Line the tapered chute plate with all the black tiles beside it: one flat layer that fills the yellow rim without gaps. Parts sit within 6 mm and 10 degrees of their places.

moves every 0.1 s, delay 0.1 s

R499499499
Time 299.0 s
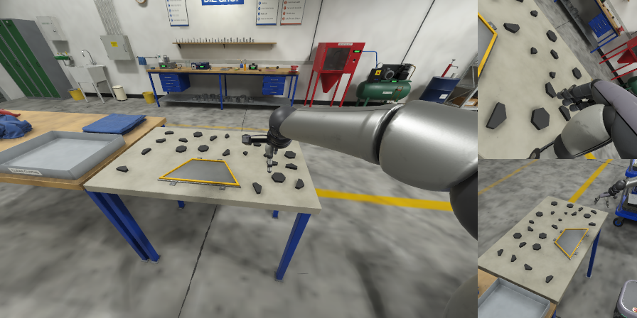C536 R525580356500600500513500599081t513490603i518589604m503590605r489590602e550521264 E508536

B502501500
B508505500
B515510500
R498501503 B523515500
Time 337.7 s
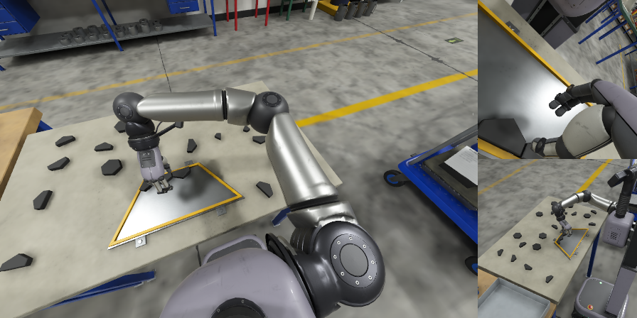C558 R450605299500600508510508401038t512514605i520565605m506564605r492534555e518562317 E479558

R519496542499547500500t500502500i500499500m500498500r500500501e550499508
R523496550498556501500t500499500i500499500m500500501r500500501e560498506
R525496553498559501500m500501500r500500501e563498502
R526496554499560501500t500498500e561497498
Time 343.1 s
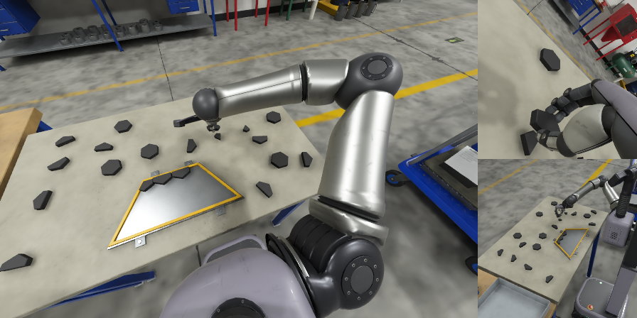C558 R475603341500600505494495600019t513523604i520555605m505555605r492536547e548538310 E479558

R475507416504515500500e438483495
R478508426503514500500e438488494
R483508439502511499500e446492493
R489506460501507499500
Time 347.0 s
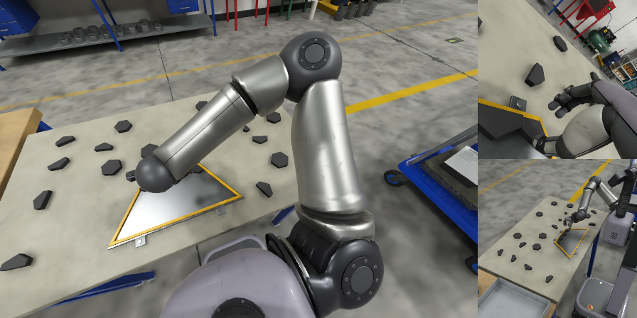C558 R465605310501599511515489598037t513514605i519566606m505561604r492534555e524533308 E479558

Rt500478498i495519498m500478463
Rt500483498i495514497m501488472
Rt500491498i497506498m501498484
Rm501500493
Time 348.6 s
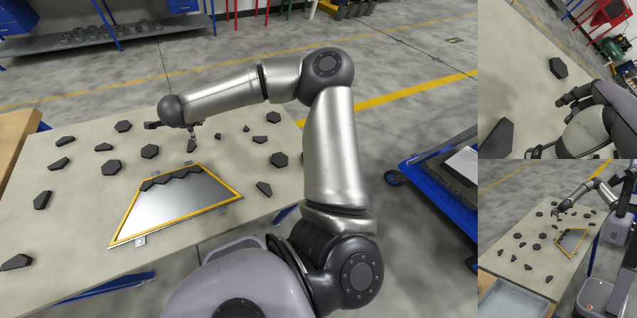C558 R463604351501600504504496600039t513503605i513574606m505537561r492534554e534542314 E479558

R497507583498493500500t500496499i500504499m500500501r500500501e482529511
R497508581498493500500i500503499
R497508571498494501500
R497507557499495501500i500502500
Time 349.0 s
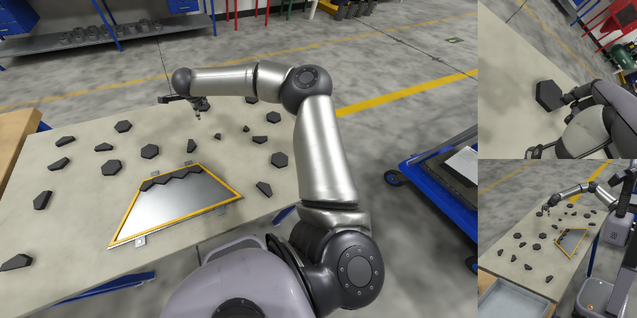C558 R462606377501600501496499600043t513501605i513577605m505537562r492534555e527551317 E479558

R498504536
hold
hold
R499499501500499500500
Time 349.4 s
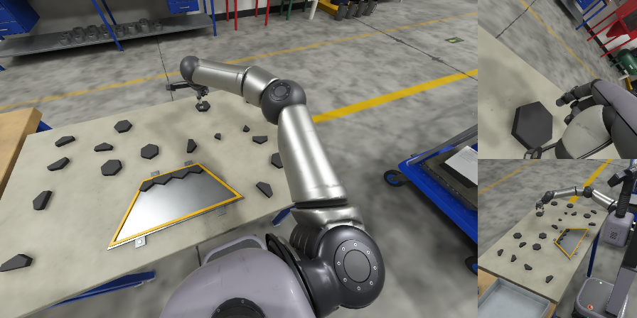C558 R462608388500600500493500600045t513500604i513579605m505537562r492534555e522556317 E479558

hold
hold
hold
R499499498
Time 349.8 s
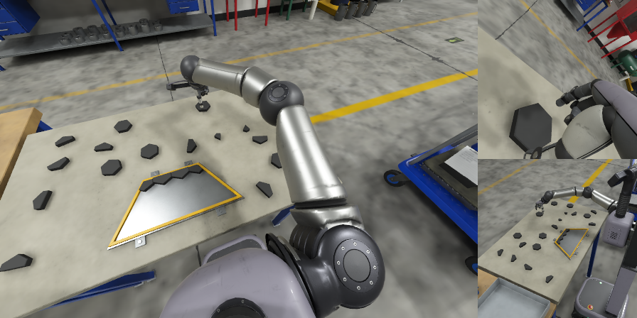C558 R461608389500600499492501600045t513500604i513579605m505537562r492534555e522556317 E479558

R499501498
R498508499
R497516499501500500500t500505500i500496500
R498518499t500506500i500495500
R499515499
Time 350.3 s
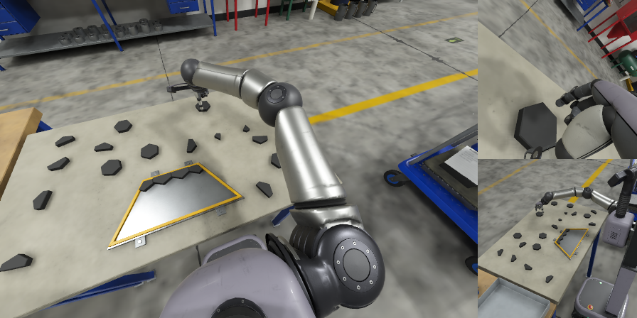C558 R461612389500600500492500600040t513503604i513576605m505537562r492534555e521558317 E479558

Rt500505500i500496500
R499504499t500504500i500495500
Rt500504500
Rt500500501i500499500
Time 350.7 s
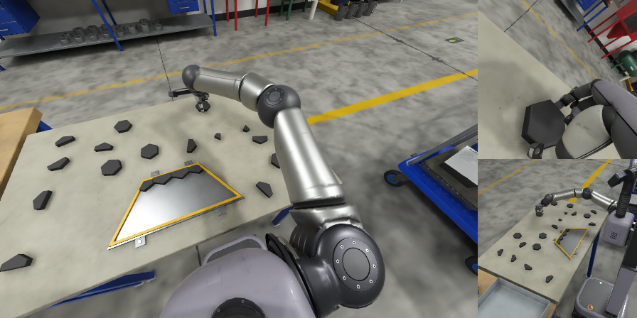C558 R461614389500600500492500600035t512507604i512572605m505537562r492534555e521559318 E479558

Rt501506500i501494500m500500499r500500499
Rt501512499i501488499m500500497r500500497
Rt501517499i501484499
Rm500500497
Rt501517498i501483498m500500497r500500498
Rt501517498r500500498
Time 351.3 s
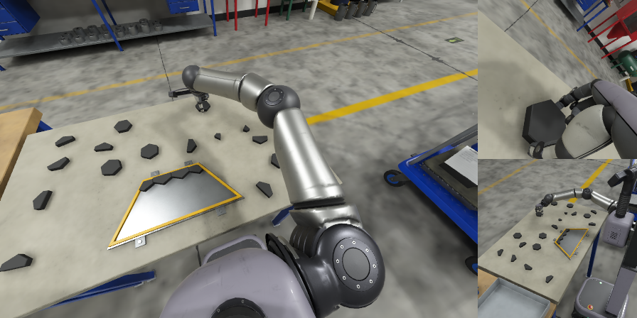C558 R461614389500600500492500600033t512508605i512570605m505537559r492534552e521559318 E479558

R500498499m500500497r500500498
R500491499i502483498r500500498
R500483497500499500500
R500475487500494500500m500500498r500501498e515487500
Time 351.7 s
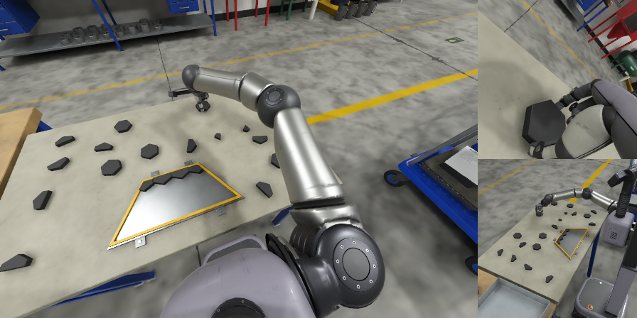C558 R461613389500600500492500600033t512508605i513570605m505537556r492534550e521558317 E479558

R500471474500486500500e530482500
R501475455500474500500
R502481438500463500500m500501498r500501498
R503488425500456500500
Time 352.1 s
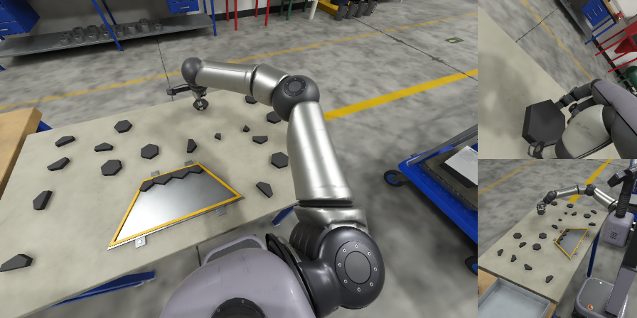C558 R461605378500600500470500595033t512508605i513570605m505537554r492535548e533552317 E479558

R502492419500453500500e559494493
R502495417499451500500e552502493
R502496417499451500500e545507493
R502498417499451500500
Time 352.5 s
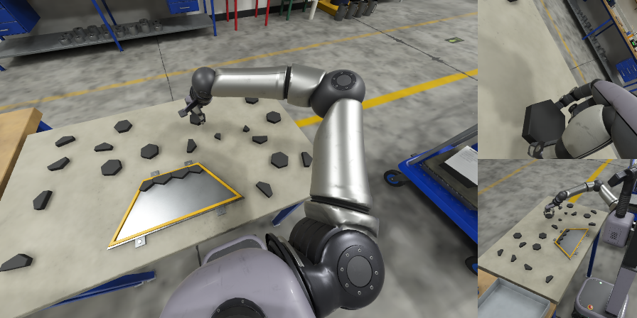C558 R462604353500600500426500568033t512508605i513570605m505538552r492536547e550550315 E479558

R502499417499451500500
R501501417499450500500
R501504417499450500500e517512498
R501506417499450501500e509515501
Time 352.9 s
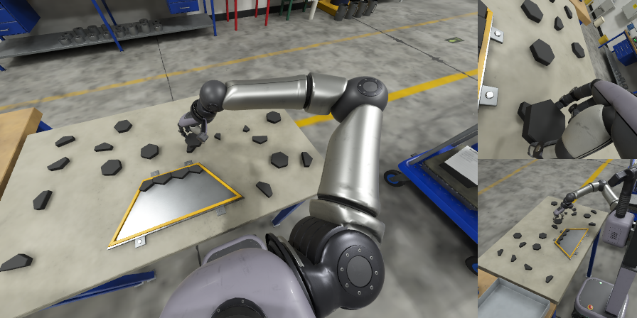C558 R462604327501600501402500521033t512508605i513570605m505538552r492536547e558553313 E479558

R502507420499452501500e503516503
R502506429499458500500e497512504
R501505442499465500500e493510505
R500503462499477500500
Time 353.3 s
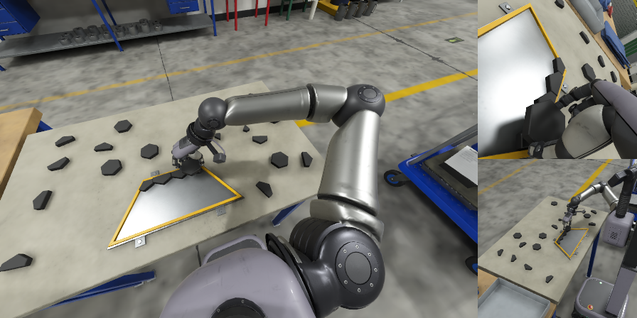C558 R463606305500600501403500474033t512508605i513570605m505538552r492536547e559556314 E479558

R500502479
hold
hold
hold
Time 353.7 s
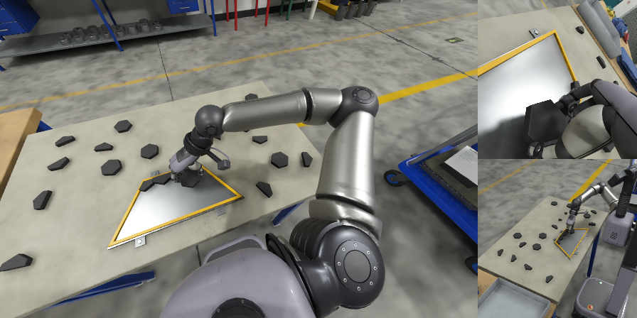C558 R463607300500600500407500464033t512508605i513570605m505538552r492536547e558557315 E479558

hold
R499505499
R499510499
R499514499
R499514499
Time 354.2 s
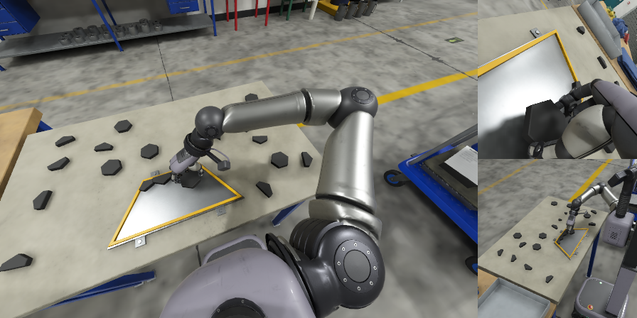C558 R463608300500600500407500464033t512508605i513570605m505538552r492536547e557558315 E479558

R499511501
R499506503t501513499i500487499
R499503503t500504500i500496500
R499501502t500499500i500501500
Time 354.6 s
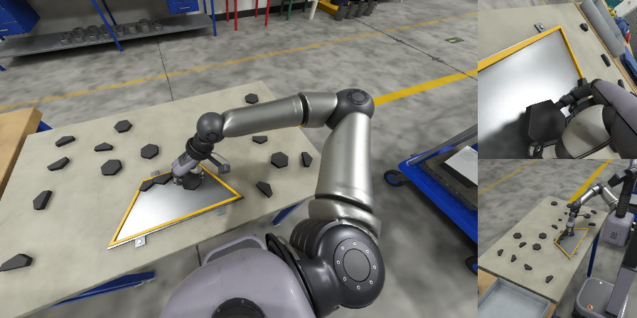C558 R463612300500600500407500464034t513508605i512570605m505538552r492536547e557559315 E479558

Rt500498500i501502500
Rt500497500i500503500
Rt500496500i500504500
Rt500496500i500504500m500499504r500499504
Rm500498506
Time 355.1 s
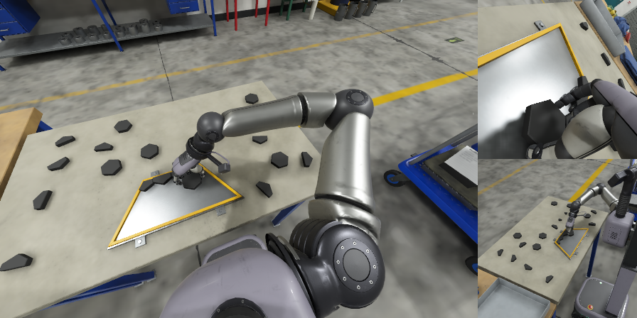C558 R463612301500600500407500464040t512504605i513575605m505538553r492536547e557559316 E479558

Rt500499500m500499506r500499504
Rm500500505r500499505
Rm500500504
Rm500500503r500500504
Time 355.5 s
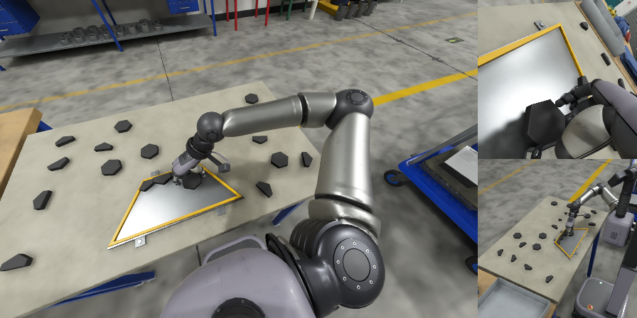C558 R463612301500600500407500464042t512502605i513577605m505536560r492534553e557559316 E479558

Rr500500502
hold
hold
R499492499t500498500i500502500
R500484501
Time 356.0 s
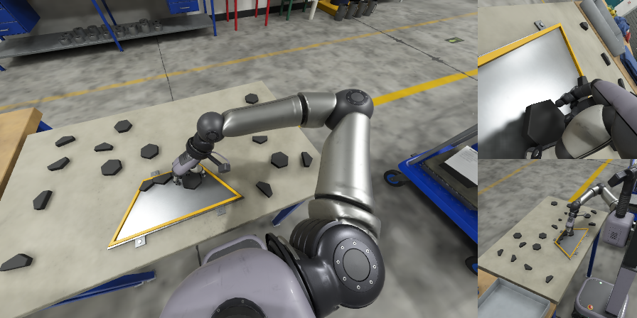C558 R463612301500600500407500464043t512502605i513577605m505536562r492534555e557559315 E479558

R505480510500504500500
R512481523500508500500
R522486543500515500500e527501489
R530490560500521500500e531506487
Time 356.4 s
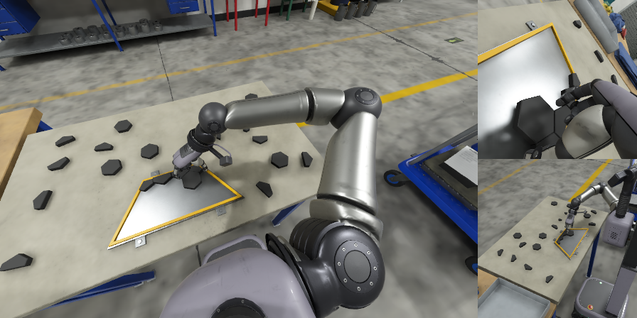C558 R466606307500600500404500470045t512500605i513578605m505536562r492534555e562558314 E479558

R536493571501526500500e533508485
R539494576501527500500
R540496578500528499500
R540496578500528499500
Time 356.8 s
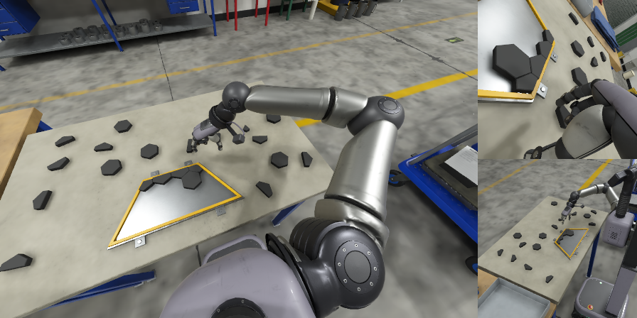C558 R478604330499600500400499498045t512500605i513578605m505536562r492534555e571560309 E479558

R540498579500528499500
R541499579501528500500
R541501579501528500500e501503500
R541502578501528500500e496505504
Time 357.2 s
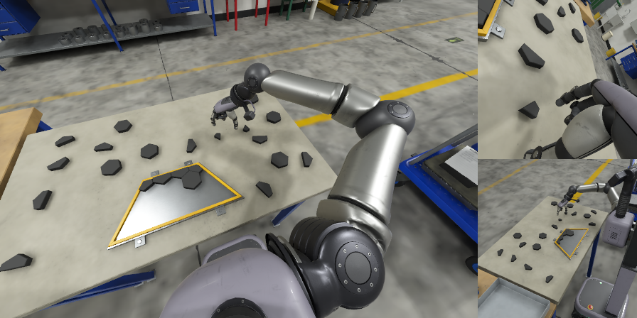C558 R490604355499600499404499529045t512500605i513578605m505536562r492534555e573560308 E479558

R540504578501528499500
R540505578501528499500
R539506579501529499500
R538506577501528499500
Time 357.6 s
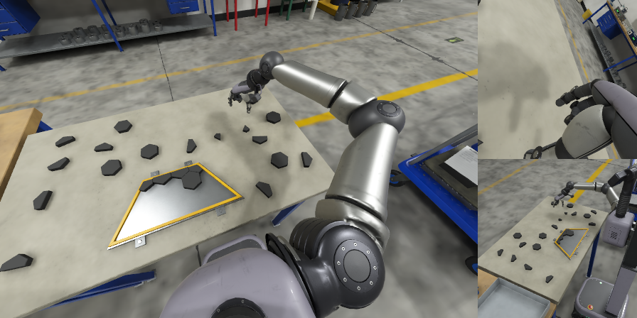C558 R503606380500600499417500556045t512500605i513578605m505536562r492534555e569562310 E479558

R534505567501525500500
R527505554501520500500
R517503534
R508501518501507499500
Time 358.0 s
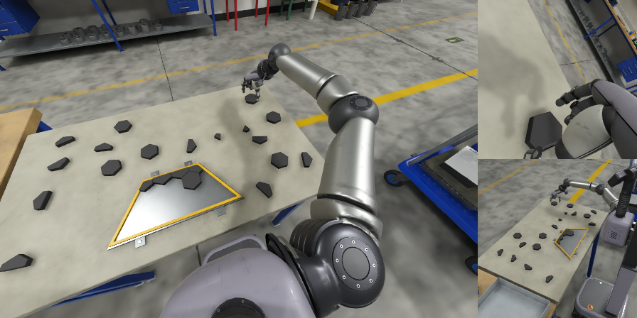C558 R513608399499600499433500574045t512500605i513578605m505536562r492534555e559563315 E479558

hold
hold
R499499499501500500500
R499499499
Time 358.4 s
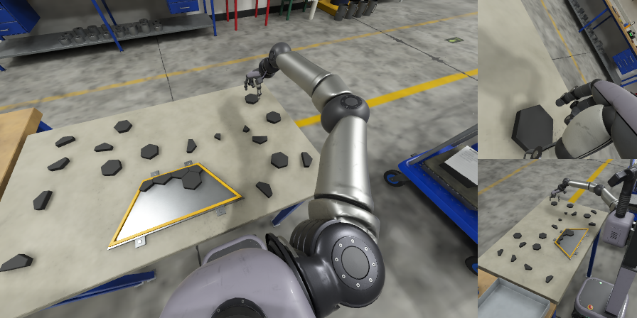C558 R514608401500600500435500576045t512500605i513578605m505536562r492534555e558563316 E479558

hold
R499500499
R499508500
R499517500t500503500i500496500
R499519500t500504500i500495500
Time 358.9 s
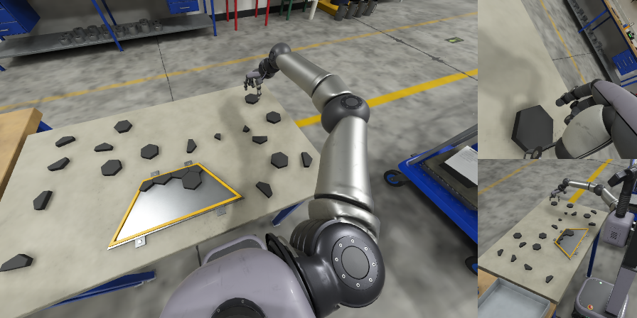C558 R514609401500600500435500576045t512500605i513578605m505536562r492534555e558564316 E479558

R499516499
Rt500504500i500495500
Ri500495500
R500501499t500503500i500495500
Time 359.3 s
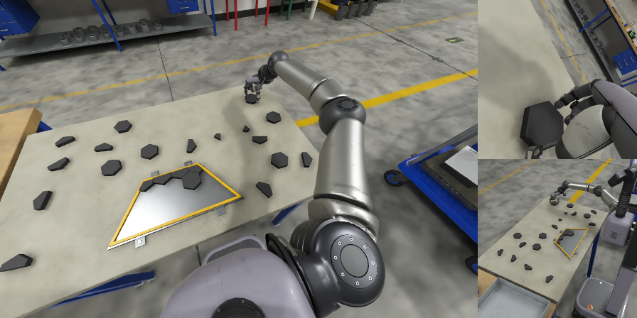C558 R514614401500600500435500576037t512504605i513572605m505536562r492534555e558565316 E479558

R500500499t500503500i500501500
Rt500502500i500497500
Rt500508500i500491500m500500499r500500498
Rt501513499i501484498m500500497
Rt501515499i501483498r500500497
Rt501516499i502483498m500500497
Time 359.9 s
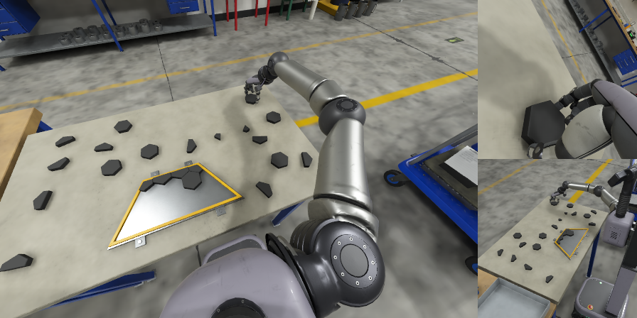C558 R514614401500600500435500576033t513507605i513569605m505536559r492534553e558566316 E479558

Rt501517499m500500497r500500498
Rr500500498
Rm500500497r500500498
R499495499e500503501
R499488499m500500498r500500498
